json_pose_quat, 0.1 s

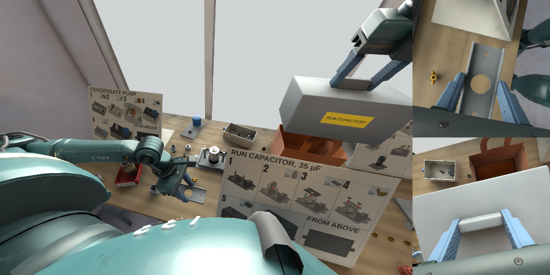R 511 -169 1293, 30 4 -95, 12 -99 0, 59. L 283 166 953, 5 -40 -91, -99 -11 0, 49. Base. Head 21 44. Camera 106 29 1418, 67 26 -69, 36 -93 0
{"right": {"position": [0.511, -0.169, 1.293], "rotation": [0.011, -0.987, -0.060, -0.151], "gripper": 0.059}, "left": {"position": [0.283, 0.166, 0.953], "rotation": [0.138, 0.730, -0.651, 0.155], "gripper": 0.049}, "base": [0.000, 0.000, 0.000], "head": [0.365, 0.768]}

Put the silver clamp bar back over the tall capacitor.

{"right": {"position": [0.511, -0.169, 1.294], "rotation": [0.012, -0.987, -0.060, -0.152], "gripper": 0.050}, "left": {"position": [0.291, 0.166, 0.960], "rotation": [0.138, 0.730, -0.651, 0.156], "gripper": 0.039}}
